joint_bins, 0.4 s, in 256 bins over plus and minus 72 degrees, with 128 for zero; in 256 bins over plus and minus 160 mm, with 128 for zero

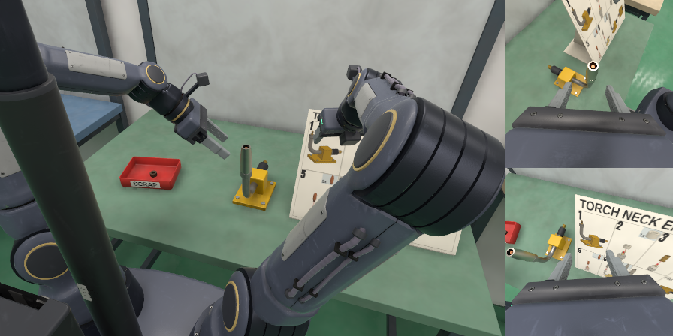R joints -28 -5 -28 107 -5 41 153, 470 -249 263, 59 25 -77, 39 -92 0, 65. L joints -44 9 -23 113 26 38 115, 413 3 228, 28 -63 -73, -91 -40 0, 65. Torso joints 487. Base. Camera -227 -261 662, 78 23 -59, 29 -96 1

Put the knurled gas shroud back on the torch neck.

128 128 128 128 128 128 128 152 131 113 124 125 117 144 132 151 128 128 128 128
